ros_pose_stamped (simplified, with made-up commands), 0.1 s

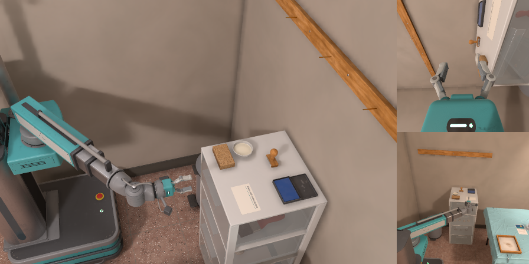R 595 -505 329, 100 -2 -1, -1 0 -100, 56. Camera 393 -1296 1455, 19 66 -73, 96 -27 1
pose: {position: {x: 0.5949, y: -0.5047, z: 0.3294}, orientation: {x: -0.498, y: 0.505, z: -0.504, w: 0.493}}
gripper: {position: 0.0558}

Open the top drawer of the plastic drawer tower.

pose: {position: {x: 0.5950, y: -0.5047, z: 0.3032}, orientation: {x: -0.496, y: 0.503, z: -0.506, w: 0.495}}
